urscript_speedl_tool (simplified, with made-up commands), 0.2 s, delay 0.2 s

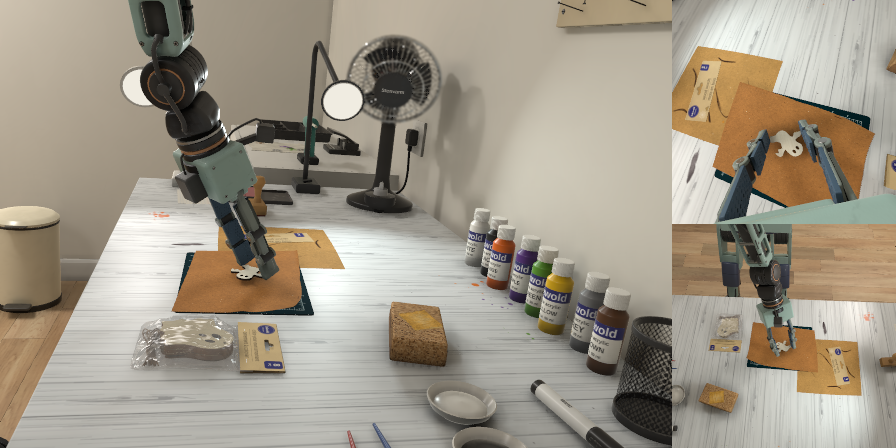R -92 288 835, 36 89 30, 65 -1 -76, 53. Camera 322, 3 26 96, 100 -10 0

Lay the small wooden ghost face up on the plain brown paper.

speedl(in_tool([-0.011, 0.001, 0.020, 0.00, 0.00, 0.00]), a=5)
rq_move(162)
